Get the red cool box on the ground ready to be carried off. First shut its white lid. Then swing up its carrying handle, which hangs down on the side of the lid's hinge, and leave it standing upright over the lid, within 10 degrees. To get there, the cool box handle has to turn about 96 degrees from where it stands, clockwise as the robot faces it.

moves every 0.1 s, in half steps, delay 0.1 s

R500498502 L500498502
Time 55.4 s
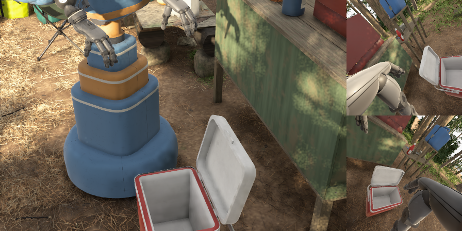C532 R432663600500600500585500447096t517487622i529606624m506607625r482607621e336596621 L499659652500600500415500553096t517513622i529394623m506393625r482393621e488641738

R516498501498498500500t500506502i499494501m500494500r501494500 L508498497
R542498500496494502500t500511502i499489501m500488500r501488500 L519500490
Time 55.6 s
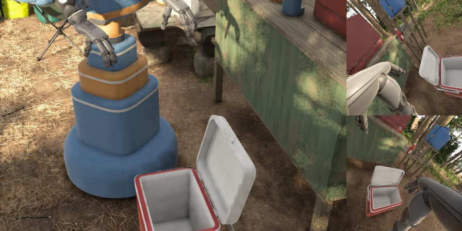C532 R433663600500600500585500448096t517488622i529604624m506606625r482605621e337597621 L500659652500600500415500553096t517513622i529394623m506393625r482393621e488641737

R568496498494490503500i499493501 L532502483
R587496496494488503500t500505500i500495500m500495500r500496500e577552423 L540504478
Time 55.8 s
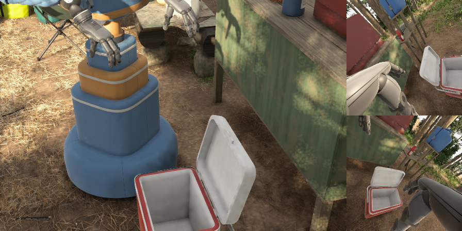C532 R438663600499600498586500450086t517495624i528597625m506598625r483598621e339600618 L502659651500600500415500553096t517513622i529394623m506393625r482393621e489640737

R595494497494486503500r500498500e590546416 L540502478
R595490497494486503500t500510501i499493501m500497500r500499500e594546434 L534500483
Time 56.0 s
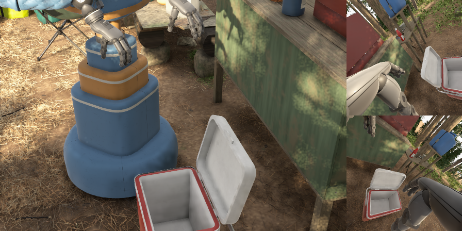C532 R448663599498600496589500454081t517498624i528595625m506596625r483596621e347606610 L507660648500600501415500553096t517513622i529394623m506393625r482393621e491640735

R595488497494486503500t500501500i500499500m500499500e596554459 L525500488
R599486497496486504500i500501500 L513500495
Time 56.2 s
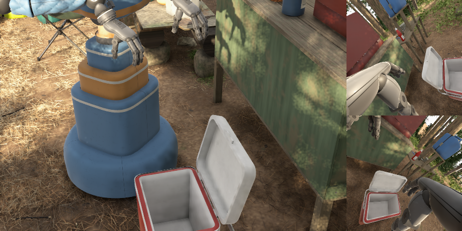C532 R461662598496600492591501460074t517503624i528592625m506594625r483595621e363614601 L511660645500600500415500553096t517513622i529394623m506393625r482393621e493638733

R605484496496484504500
R607478494496482504500
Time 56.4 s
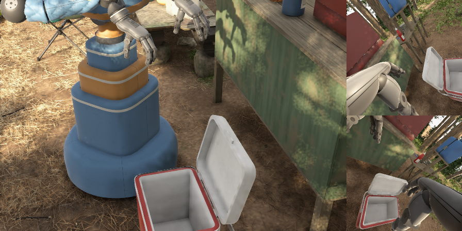C532 R472661597494599491594502465078t517500624i528594625m506595625r483595621e375620599 L511661645500600500415500553096t517513622i529394623m506393625r482393621e493638733

R607476494495482506500
R605474496495484506500
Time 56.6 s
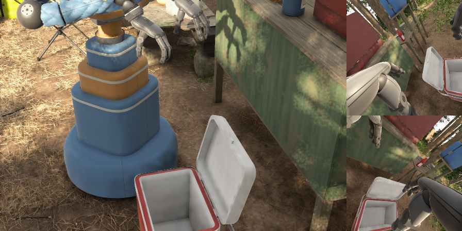C532 R483659596492599489596505471079t517499624i528594625m506595625r483595621e388624597 L511660645500600500415500553096t517513622i529394623m506393625r482393621e493638733

R605472496495484506500
R605470494497484508500
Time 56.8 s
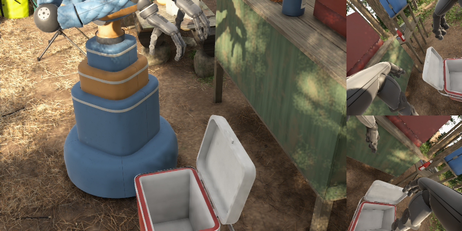C532 R492657596491599487597506476079t517499624i528594625m506595625r483595621e395625596 L511661645500600500415500553096t517513622i529394623m506393625r482393621e493638733

R603468493497484508500
R603466495497482508500
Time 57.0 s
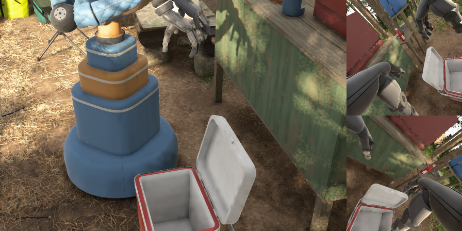C532 R506653594487598485598510483079t517499624i528594625m506595625r483595621e415624595 L511661645500600500415500553096t517513622i529394623m506393625r482393621e493638733

R601464495497482510500 L500496502
R601462495497484510500
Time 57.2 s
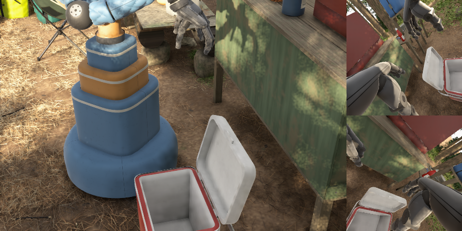C532 R515651594485598484598513488079t517499624i528594625m506595625r483595621e421622595 L511661645500600500415500553096t517513622i529394623m506393625r482393621e493638733

R599460495497484510500
R599458495497484512500
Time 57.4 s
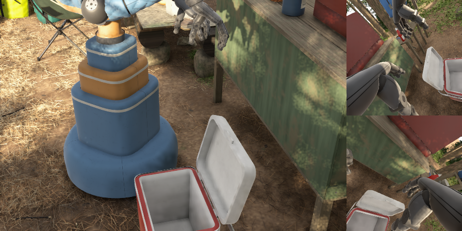C532 R526647593482597482598517494079t517499624i528594625m506595625r483595621e434618596 L511660645500600500415500553096t517513622i529394623m506393625r482393621e493638733

R595458495497484512500
R579464495499488508500
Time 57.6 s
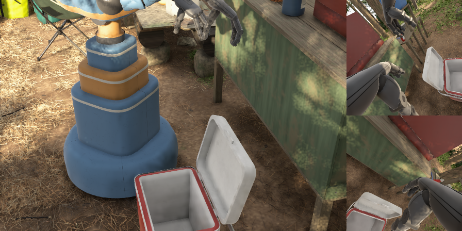C532 R539641592477595480597524502079t517499624i528594625m506595625r483595621e452607599 L511660645500600500415500553096t517513622i529394623m506393625r482393621e493638733

R556472497499492506500
R528484499
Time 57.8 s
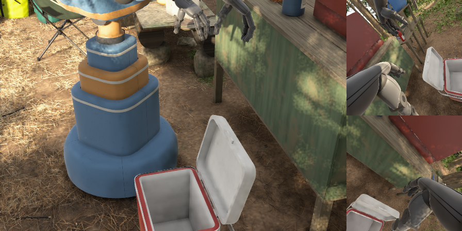C532 R546639591475595479596527505079t517499624i528594625m506595625r483595621e460601602 L511660645500600500415500553096t517513622i529394623m506393625r482393621e493638733

R506492501498498500500 L498498502
R496498500
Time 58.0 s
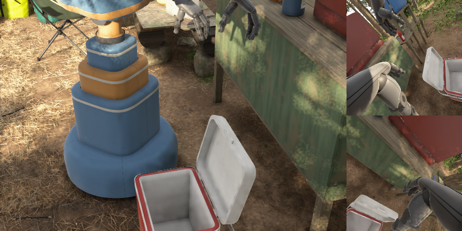C532 R547638591475594479596527505079t517499624i528594625m506595625r483595621e461600602 L511660645500600500415500553096t517513622i529394623m506393625r482393621e493638733

hold
hold
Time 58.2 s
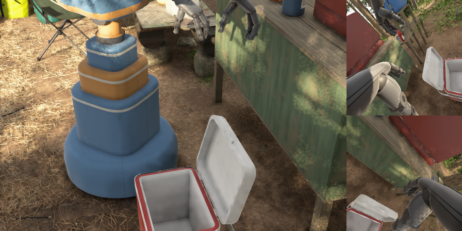C532 R547638591475594478596527506079t517499624i528594625m506595625r483595621e461600602 L511660645500600500415500553096t517513622i529394623m506393625r482393621e493638733

hold
R498496502 L498496502
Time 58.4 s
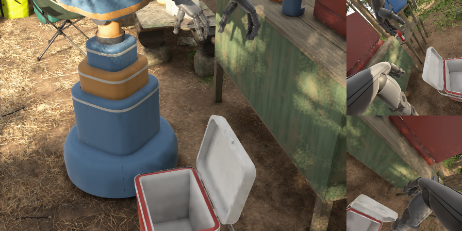C532 R547638591475594478596527506079t517499624i528594625m506595625r483595621e461600602 L511660645500600500415500553096t517513622i529394623m506393625r482393621e493638733

hold
L498496502
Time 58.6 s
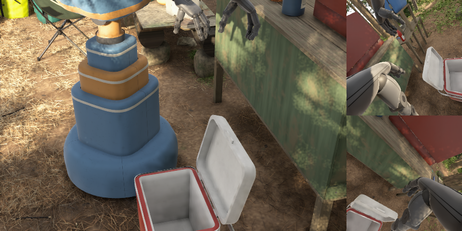C532 R547638591475594478596527506079t517499624i528594625m506595625r483595621e461600602 L511660645500600500415500553096t517513622i529394623m506393625r482393621e493638733

R498496502
hold
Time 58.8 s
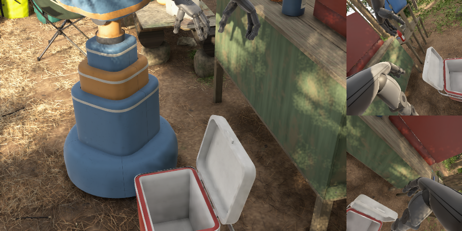C532 R547638591475594478596527506079t517499624i528594625m506595625r483595621e461600602 L511660645500600500415500553096t517513622i529394623m506393625r482393621e493638733

hold
R498500502 L500500502
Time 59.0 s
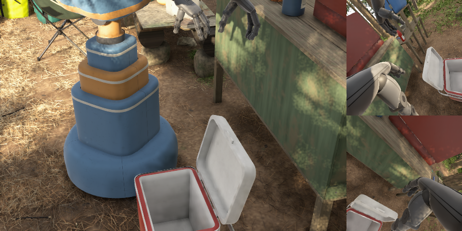C532 R547638591475594478596527506079t517499624i528594625m506595625r483595621e461600602 L511660645500600500415500553096t517513622i529394623m506393625r482393621e493638733

R498506502e504508502 L500506502e504508498
R498514502e506518501 L500514502e504516498
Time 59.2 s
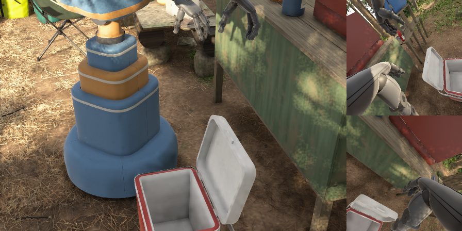C532 R547638591475594478596527506079t517499624i528594625m506595625r483595621e460600602 L511661645500600500415500553096t517513622i529394623m506393625r482393621e493638733

R500522504e506528501 L500520502e504526496
R500526502e506536499 L500526502e504532496
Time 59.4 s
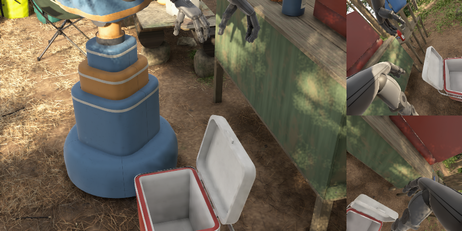C532 R547641591475594478596527506079t517499624i528594625m506595625r483595621e461602602 L511663645500600500415500553096t517513622i529394623m506393625r482393621e494640733

R498534502e506546499 L498536502e504540496
R498542502e506550497 L498542502e504544498
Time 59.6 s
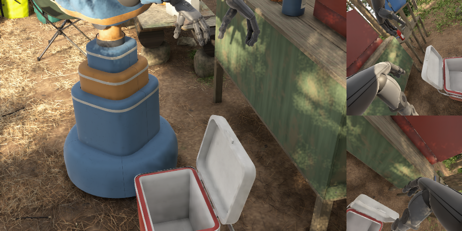C532 R547645591475594478596527506079t517499624i528594625m506595625r483595621e461609602 L511668645500600500415500553096t517513622i529394623m506393625r482393621e494646733

R498548502e506552497 L498548502e502546498
R498548502e506552497 L498548502e502546498
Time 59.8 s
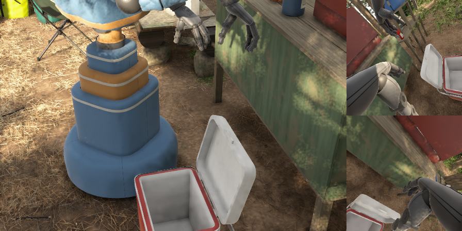C532 R547651591475594478596527506079t517499624i528594625m506595625r483595621e461615601 L511673645500600500415500553096t517513622i529394623m506393625r482393621e494651733

R498544502502500500500e506550497 L500544502e504544498
R500538502e506548497 L500538502e504542496
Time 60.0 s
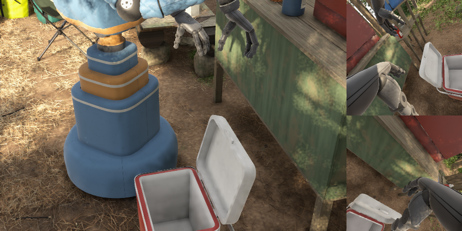C532 R547655591475594478596527506079t517499624i528594625m506595625r483595621e461618601 L511677645500600500415500553096t517513622i529394623m506393625r482393621e494654733

R500536502500500500500e509546495 L500536502e504542496
R498538502e507548495 L498538502500500502500e504544496
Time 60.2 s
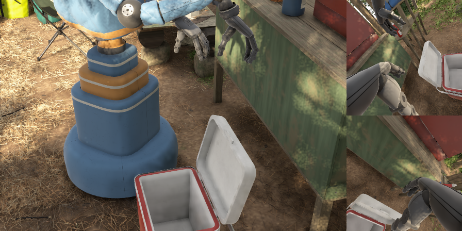C532 R547661591475594479596527506079t517499624i528594625m506595625r483595621e462627600 L511683645500600500415500553096t517513622i529394623m506393625r482393621e495661733

R498536502e507548493 L498536502e507544495
R498538502e507550493 L500538500e507544495
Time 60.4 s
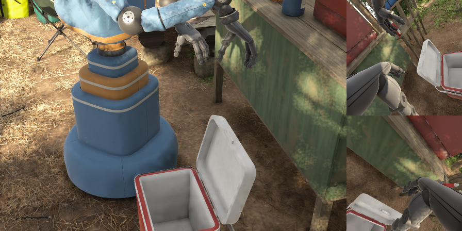C532 R547664591475594479596527506079t517499624i528594625m506595625r483595621e462629599 L511686645499600500415499553096t517513622i529394623m506393625r482393621e495663733

R500540502e507550495 L500540500e504544496
R500538502e509548495 L498538502e504544496
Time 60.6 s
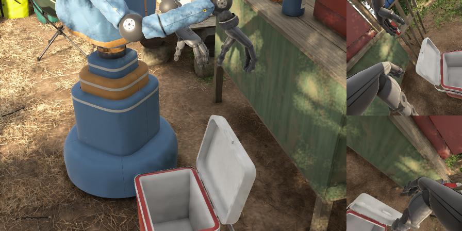C532 R547670591475594479596527506079t517499624i528594625m506595625r483595621e462638598 L511692645499600500415499553096t517513622i529394623m506393625r482393621e495670733

R498536502e509548493 L498536502e504544496
R498534500e509548493 L500536502e507544495
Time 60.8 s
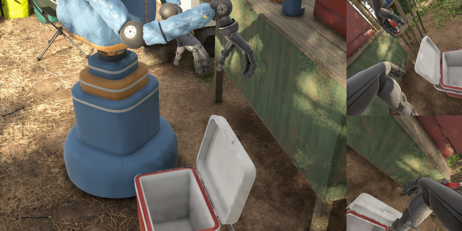C532 R547675591475594479596527506079t517499624i528594625m506595625r483595621e463644597 L511696645499600500415499553096t517513622i529394623m506393625r482393621e496675732

R498540500e507550493 L500540502e506544497
R500538502e509550493 L500540502e504544496
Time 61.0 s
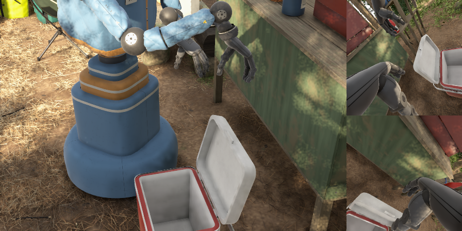C532 R547679591475594479596527506079t517499624i528594625m506595625r483595621e463649596 L511701645499600500415499553096t517513622i529394623m506393625r482393621e496680732

R498538502e509550493 L500538502e505544494
R498538502e509550493 L498538500e505544494
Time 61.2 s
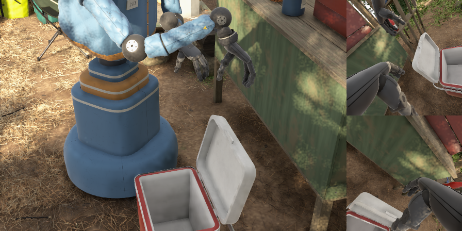C532 R547683591475594479596527506079t517499624i528594625m506595625r483595621e463652596 L511704645499600500415499553096t517513622i529394623m506393625r482393621e496683732

R498538502e509550493 L498538500e507544495
R500536502e511548493 L500536502e507544495
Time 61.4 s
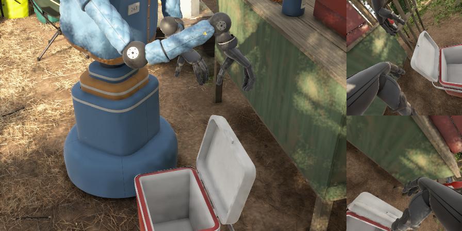C532 R547687591475594479596527506079t517499624i528594625m506595625r483595621e464658595 L511709645499600500415499553096t517513622i529394623m506393625r482393621e497688732

R500538502e511548493 L500538502e504544496
R498538502e509548493 L498538502e504544496
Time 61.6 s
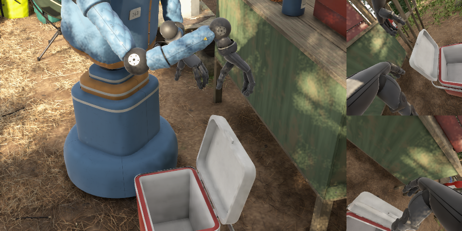C532 R547693591475594479596527506079t517499624i528594625m506595625r483595621e465666594 L511714645499600500415499553096t517513622i529394623m506393625r482393621e498695731

R498538500500500502500e509550493 L498538502e504544496
R500538500e511550493 L500540502e506544497
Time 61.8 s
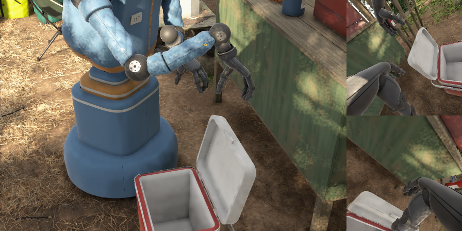C532 R547696591475594479596527506079t517499624i528594625m506595625r483595621e465669593 L511718645499600500415499553096t517513622i529394623m506393625r482393621e498697731

R500538502e509552493 L500540502e506544497
R498536502e507552491 L500538502e505544494
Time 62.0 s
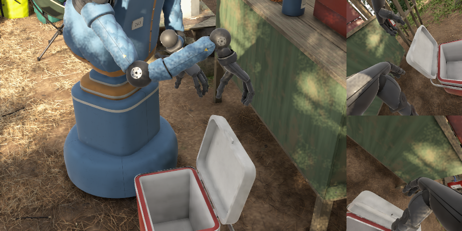C532 R547702591474594479596528506079t517499624i528594625m506595625r483595621e466678592 L511723645499600500415499553096t517513622i529394623m506393625r482393621e498705731

R498534502e507552491 L498536502e505544494
R498536502e509552493 L498538500e507544495
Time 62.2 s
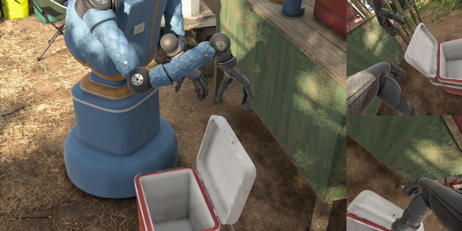C532 R547706591474594479596528506079t517499624i528594625m506595625r483595621e467683591 L511728646499600500415499553096t517513622i529394623m506393625r482393621e499710731

R498538502e507552493 L500540500e507544495
R500536502e509550491 L500536502e505544494
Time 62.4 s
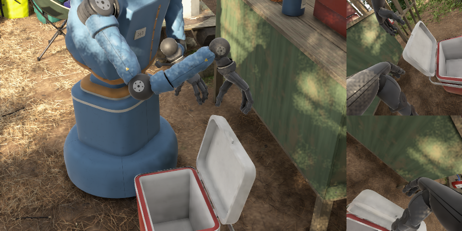C532 R547709591474594479596528506079t517499624i528594625m506595625r483595621e467686590 L511731645499600500415499553096t517513622i529394623m506393625r482393621e499712731

R500536502e509550493 L500536502e505544494
R500536502e509552493 L498538500e505544494
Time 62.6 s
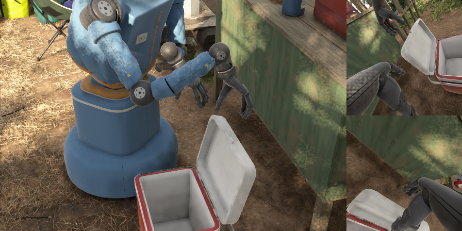C532 R547714591474594479596528506079t517499624i528594625m506595625r483595621e468692589 L511735646499600500415499553096t517513622i529394623m506393625r482393621e499717730

R498534502500500498500e509552493 L500536500e507544495
R498526502e511548491 L500528502e507544493
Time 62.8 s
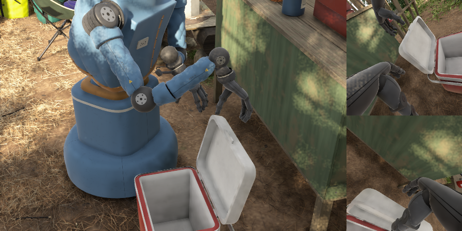C532 R547719591475594479596527506079t517499624i528594625m506595625r483595621e469701588 L511741645499600500415499553096t517513622i529394623m506393625r482393621e500724730

R498518500e513538491 L500520502500500498500e505536492
R500510500498500500500e509524495 L498512500e503524494
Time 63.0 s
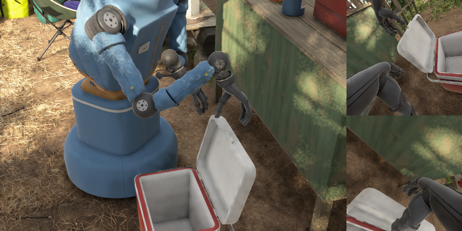C532 R547721591475594479596527506079t517499624i528594625m506595625r483595621e470705587 L511744646500600500415499553096t517513622i529394623m506393625r482393621e501729729

R500502502e504510498 L498506500e502510498
Re502502502
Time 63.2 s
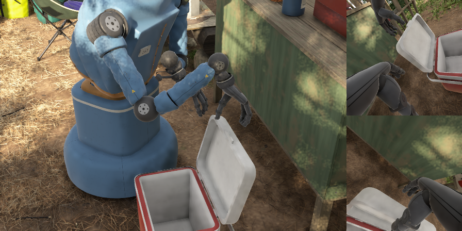C532 R547722591475594478596527506079t517499624i528594625m506595625r483595621e470706587 L511744645500600500415500553096t517513622i529394623m506393625r482393621e501730729

L500500502
hold
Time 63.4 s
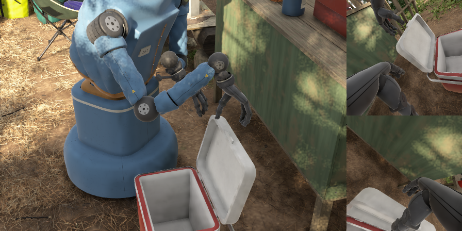C532 R547722591475594478596527505079t517499624i528594625m506595625r483595621e470706587 L511744645500600500415500553096t517513622i529394623m506393625r482393621e501730729

hold
hold
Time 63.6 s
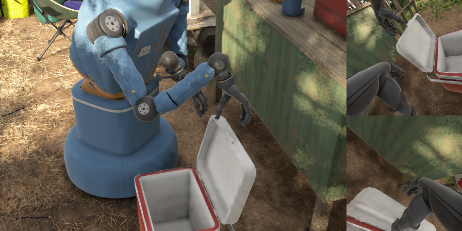C532 R547722591475594478596527505079t517499624i528594625m506595625r483595621e470706587 L511744645500600500415500553096t517513622i529394623m506393625r482393621e501730729

R494512499
R490526499
